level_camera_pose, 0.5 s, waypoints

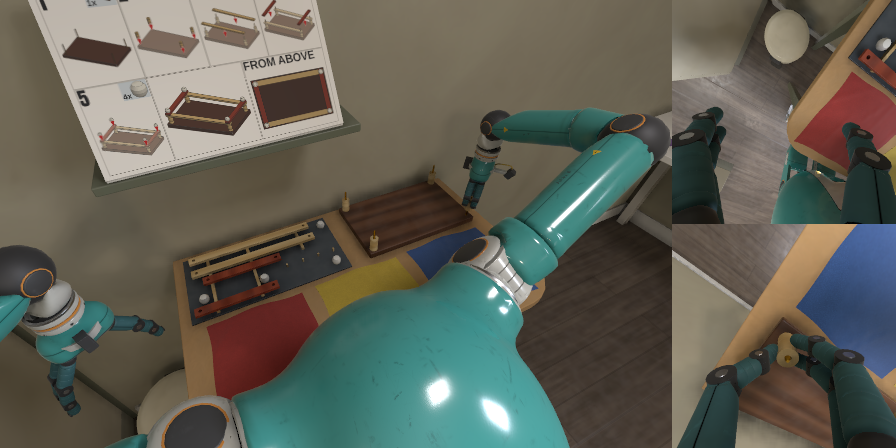R 373 641 756, -2 100 -1, -44 -2 -90, 10, tips 0 -13 145, 12 15 146, -12 13 146. L -375 535 239, 0 100 1, 60 -1 80, 126, tips 0 75 145, 12 -74 147, -12 -74 147. Base. Camera 719, -2 69 72, 100 3 0
R593660439498600499456498410010t500500500i500500500m500500500 L406634310500600501560499580126t500500500i500500500m500500500 B500500500

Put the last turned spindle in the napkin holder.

R593666439498600500457499410000t500506498i500494498m500498499
